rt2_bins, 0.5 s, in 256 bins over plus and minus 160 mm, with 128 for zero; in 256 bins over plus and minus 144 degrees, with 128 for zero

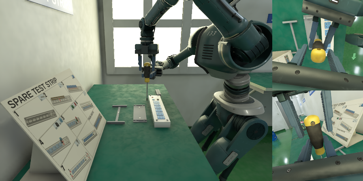R 400 -6 207, 34 94 -6, 94 -34 -1, 31. L 402 -1 243, -1 -1 -100, -95 31 1, 55. Base. Camera 453 887 402, 0 -96 -30, -100 0 0

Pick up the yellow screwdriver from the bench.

0 128 128 128 128 128 128 255 128 128 125 128 128 128 255 128 128 128
